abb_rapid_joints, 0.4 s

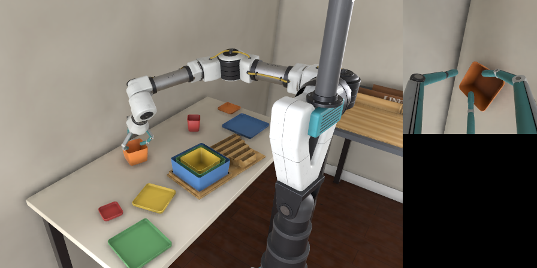R joints 92 -4 -100 65 -122 79 90, 689 141 83, 57 -15 -81, -78 20 -59, 61, tips 0 -38 200, 31 21 200, -30 21 199. Torso joints 351. Base. Camera -340 767 844, 60 -60 -53, -70 -71 1
MoveAbsJ [92.4,-4.1,-100.4,64.9,-122.2,78.5,89.8], vmax, fine, tool0;
g_MoveTo 61.2;
Set_thumb [0.0,-37.9,199.9];
Set_index [30.7,20.5,199.5];
Set_middle [-29.8,20.5,199.1];
Set_torso [350.8];
Set_base [0.0,0.0,0.0];

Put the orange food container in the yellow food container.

MoveAbsJ [95.3,-3.7,-100.1,65.9,-119.7,79.7,89.2], vmax, fine, tool0;
g_MoveTo 82.0;
Set_thumb [0.0,-38.1,199.9];
Set_index [46.1,23.8,200.5];
Set_middle [-46.5,23.5,200.1];
Set_base [0.1,0.0,0.0];
